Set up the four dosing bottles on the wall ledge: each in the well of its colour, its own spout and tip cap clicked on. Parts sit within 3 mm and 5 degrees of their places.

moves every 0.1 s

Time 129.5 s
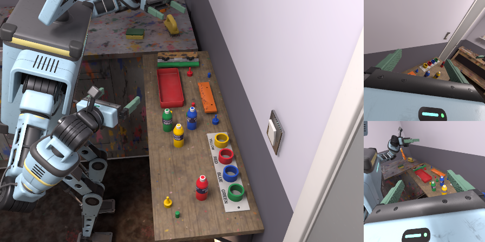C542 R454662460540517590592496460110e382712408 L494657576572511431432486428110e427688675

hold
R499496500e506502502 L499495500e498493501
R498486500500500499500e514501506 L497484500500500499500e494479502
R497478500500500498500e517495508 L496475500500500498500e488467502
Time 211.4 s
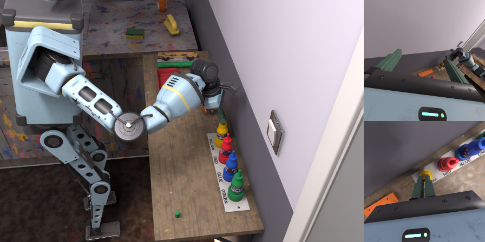C542 R537717489536593491476500403013e460688448 L485646634583511445446487417110e377665702

hold
hold
R498500500
R492499501
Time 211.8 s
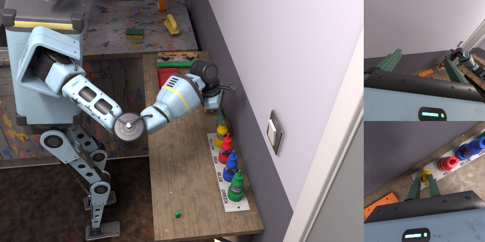C542 R537717489536593491476500403021e460689448 L485646634583511445446487417110e377665702

R484498501
R472498494
R462499485501501500511
R461503472500504500500
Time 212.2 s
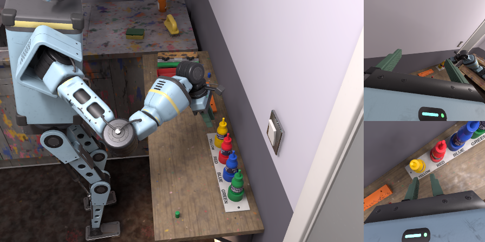C542 R524716485536593491475500403032e454688440 L485646634583511445446487417110e377665702

R466506462500506500500
R473507456500507500500
R477508452500507500500
R480509451500507500500
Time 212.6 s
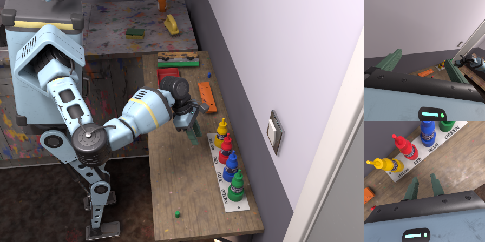C542 R512719466536592487465500406032e437679425 L485646634583511445446487417110e377665702

R480509451500507500500
R480508451500507500500
R481508451500507500500
R481509451500507500500
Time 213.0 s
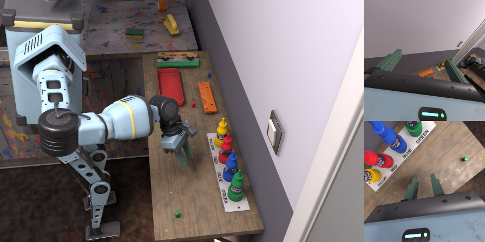C542 R503723445534592483456500410032e421658416 L485646634583511445446487417110e377665702

R480509451500507500500
R481509451500507499500e480467501
R482511452500507499500e482477501
R484515454500506500500
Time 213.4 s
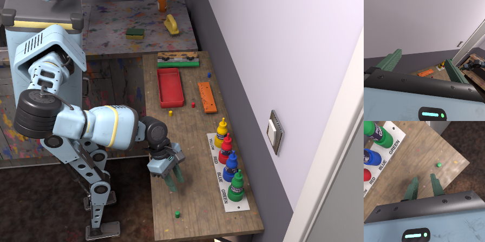C542 R496727426534592480447501415032e412642416 L485646634583511445446487417110e377665702

R487518459499504500500
R494517472499502500500
R499514485
R501509495
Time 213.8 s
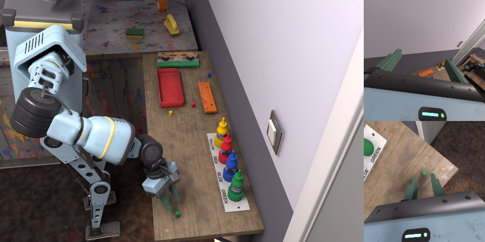C542 R493734413533592478444500417032e411641416 L485646634583511445446487417110e377665702

hold
hold
hold
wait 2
R501505499
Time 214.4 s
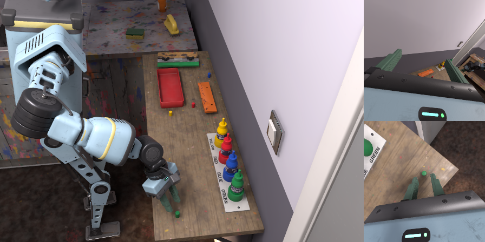C542 R493734413533592478444500417032e411642416 L485646634583511445446487417110e377665702

R503510498
R505516497
R507520495
R506518496
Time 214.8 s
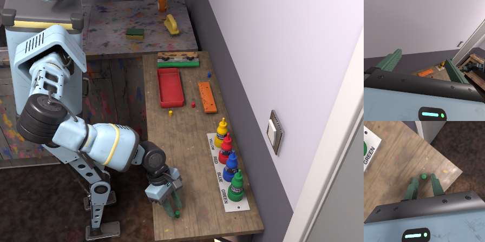C542 R495741412533592478444500417032e414647416 L485646634583511445446487417110e377665702

R504511497
R502505499
hold
hold
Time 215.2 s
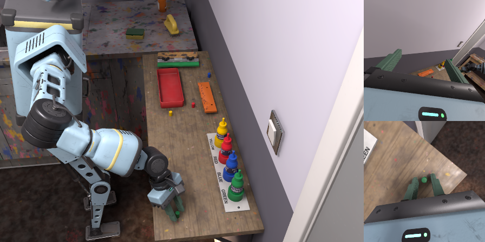C542 R496744411533592478444500417032e416650415 L485646634583511445446487417110e377665702

R500500500500500500468
hold
hold
hold
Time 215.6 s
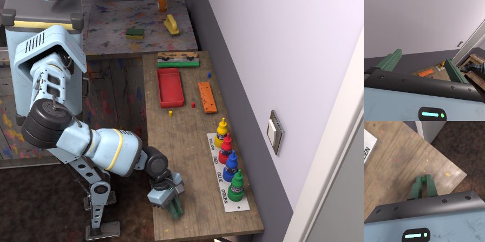C542 R496744411533592478444500417013e416650415 L485646634583511445446487417110e377665702

R500499500
R500493500
R502484501
R511474505500498500500
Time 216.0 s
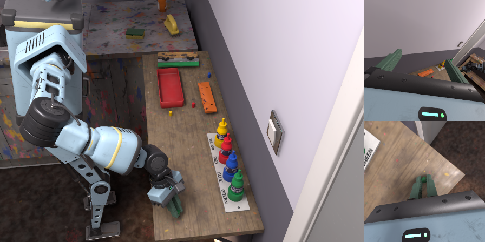C542 R496741411533592478444500417013e415648415 L485646634583511445446487417110e377665702

R520466509500497500500
R529465514500495500500
R535468518500493500500
R538472520500493500500
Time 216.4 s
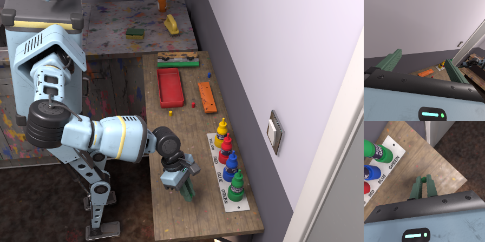C542 R508726417534592480451500413013e417652416 L485646634583511445446487417110e377665702

R540474520500493500500
R541475520500492500500
R541476520500492500500
R539477520500493500500
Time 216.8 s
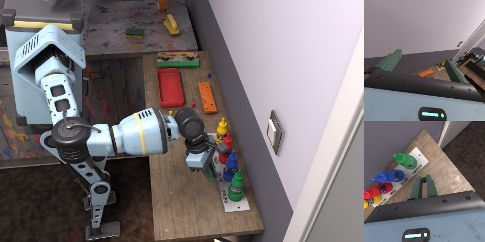C542 R525715425536592485461500408013e430670420 L485646634583511445446487417110e377665702

R536478519499495500500
R528483515499497499500
R518489509
R507495504
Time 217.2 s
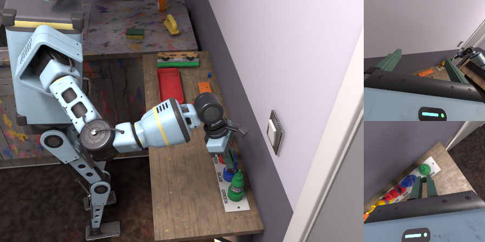C542 R538708431537592487466500406013e444678428 L485646634583511445446487417110e377665702

R502499501
hold
hold
R505500498
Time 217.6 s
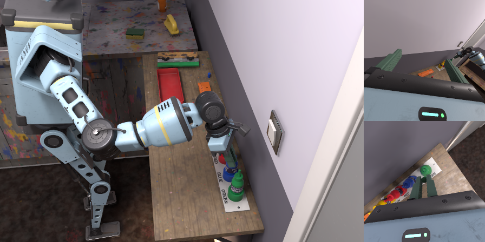C542 R538707432537592486466500406013e444678429 L485646634583511445446487417110e377665702

R510500495
R512501495
R512502495
R508504497
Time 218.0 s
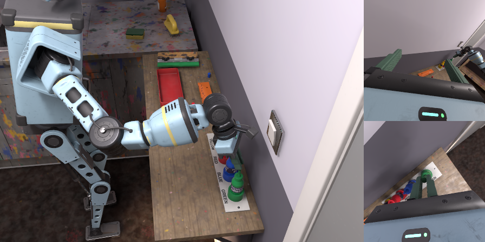C542 R543708430537592487466500406013e449679432 L485646634583511445446487417110e377665702

R504505498
R501505499
R500505500
R500506500
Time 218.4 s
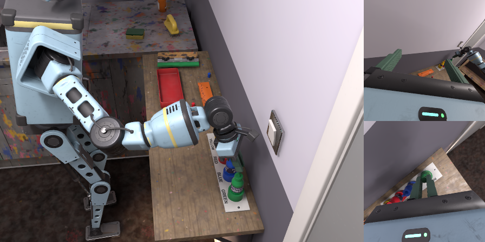C542 R544710429537592487466500406013e449679433 L485646634583511445446487417110e377665702

R500506500
R500504500
R500504500
hold
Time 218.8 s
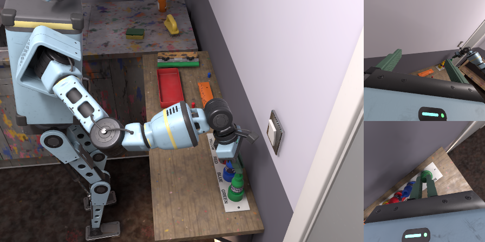C542 R544712429537592487466500406013e449680433 L485646634583511445446487417110e377665702

hold
hold
hold
R500505500
R500511500500500501500
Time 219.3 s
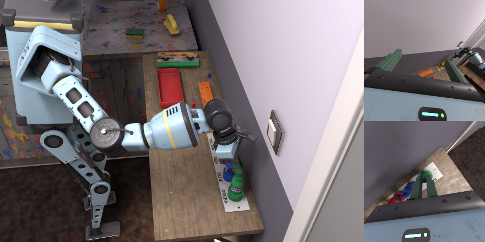C542 R544713429537592487466500406013e449680433 L485646634583511445446487417110e377665702

R500513500
R499512500501500502500
R499516500
R499520500501500504500
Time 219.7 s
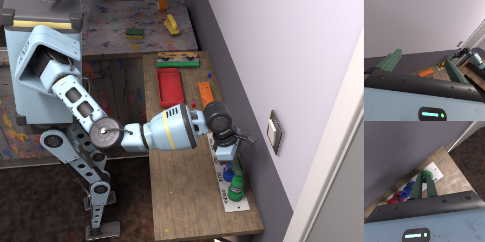C542 R544714429538592487466501406013e448681433 L485646634583511445446486417110e377664702

hold
hold
R500512500500500503500
R500505500500500501500
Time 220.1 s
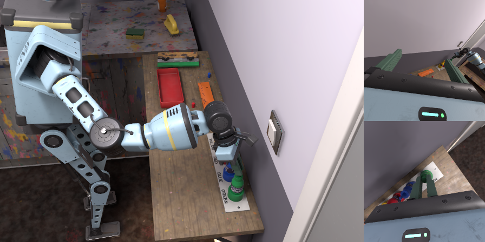C542 R544714429537592487465500406013e449681433 L485647634583511445446486417110e377665702

R500500500
R500496499500499500500
R500495500
R500496500
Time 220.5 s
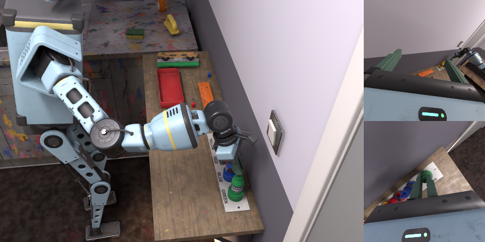C542 R544713429537592487466500406013e448680433 L485646634583511445446487417110e377665702

hold
hold
hold
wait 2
R500503500
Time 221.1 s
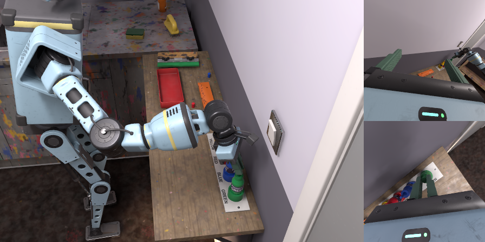C542 R544713429537592487466501406013e448680433 L485646634583511445446487417110e377665702

R500506500
R500506500
R500503500500500500515
hold
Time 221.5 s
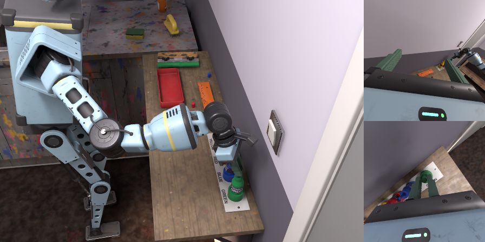C542 R544714429537592487466501406017e448681433 L485646634583511445446487417110e377665702

hold
hold
R499499501
R494495504
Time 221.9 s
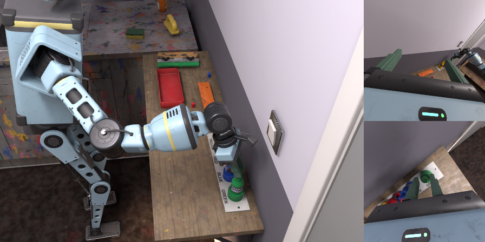C542 R543715429537592487466500406028e448681433 L485646634583511445446487417110e377665702

R488493508
R480494520
R474497532500500500504
R471501540500497501500
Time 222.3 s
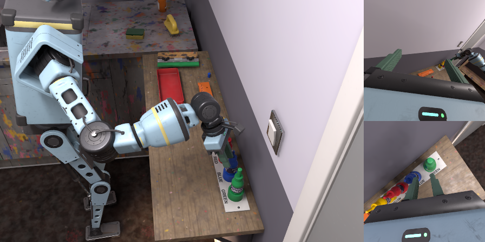C542 R536712438538592487466500406030e442679428 L485646634583511445446487417110e377665702

R471505544500493501500
R473507546500491501500
R474508546501490501500
R473509546501489501500
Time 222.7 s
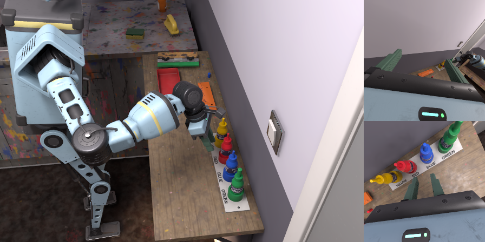C542 R523715460538592492480500402032e438679425 L485646634583511445446487417110e377665702

R473509546500488501500
R474509546500488501500e501503501
R474510546501489501500
R474509546501489500500
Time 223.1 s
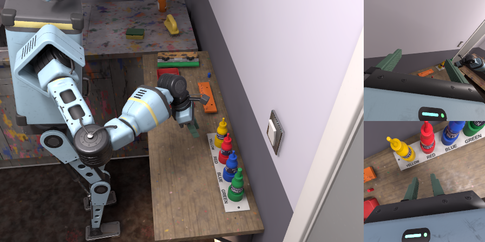C542 R511719480538592499497500400032e438680425 L485646634583511445446487417110e377665702

R473509546500489500500
R473508546500489501500
R474508546500489501500
R474509546500489501500
